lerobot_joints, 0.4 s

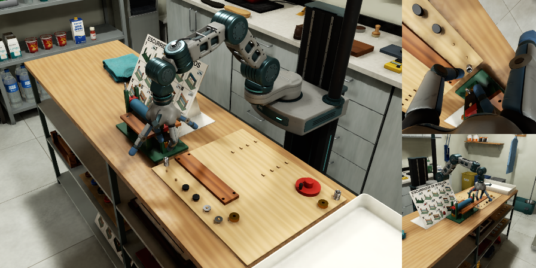R joints -4 -1 34 78 1 69 93, 678 48 109, 0 -1 -100, 1 -100 1, 35, tips 0 -27 157, 124 0 138, 0 27 157, -124 0 138. Torso joints 590. Base. Camera 1209 986 875, -48 -67 -56, -81 59 0
{"j1.pos": -3.7, "j2.pos": -1.2, "j3.pos": 33.6, "j4.pos": 77.7, "j5.pos": 0.8, "j6.pos": 69.0, "j7.pos": 93.3, "grip.pos": 22, "thumb_x.pos": 0.0, "thumb_y.pos": -27.0, "thumb_z.pos": 157.0, "index_x.pos": 123.7, "index_y.pos": 0.0, "index_z.pos": 138.4, "middle_x.pos": 0.0, "middle_y.pos": 27.1, "middle_z.pos": 156.7, "ring_x.pos": -123.7, "ring_y.pos": 0.0, "ring_z.pos": 138.0, "t1.pos": 590.2, "forward.pos": 0.0, "left.pos": 0.0, "turn_left.pos": 0.0}

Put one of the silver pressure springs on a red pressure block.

{"j1.pos": -3.5, "j2.pos": -0.8, "j3.pos": 35.7, "j4.pos": 82.2, "j5.pos": -0.2, "j6.pos": 62.0, "j7.pos": 93.7, "grip.pos": 21, "thumb_x.pos": 0.0, "thumb_y.pos": -26.7, "thumb_z.pos": 157.3, "index_x.pos": 124.0, "index_y.pos": 0.0, "index_z.pos": 138.1, "middle_x.pos": 0.0, "middle_y.pos": 27.1, "middle_z.pos": 157.0, "ring_x.pos": -124.1, "ring_y.pos": 0.0, "ring_z.pos": 137.8, "t1.pos": 590.2, "forward.pos": 0.0, "left.pos": 0.0, "turn_left.pos": 0.0}
